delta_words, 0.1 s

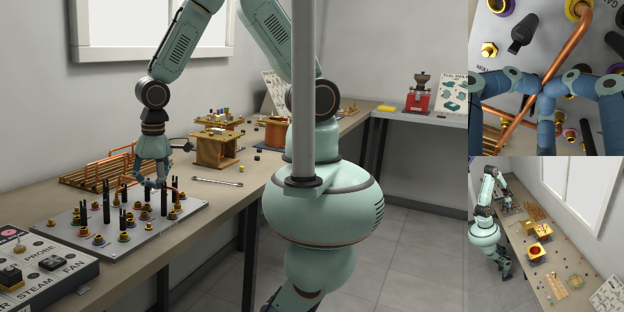R -190 397 1033, 1 100 4, -48 4 -88, 1, tips 0 -13 131, 5 3 132, -6 4 132. Base. Camera 1306, 1 28 96, 100 -5 0

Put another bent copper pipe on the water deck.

R right 0 close 1t500503498i499499496m501499496
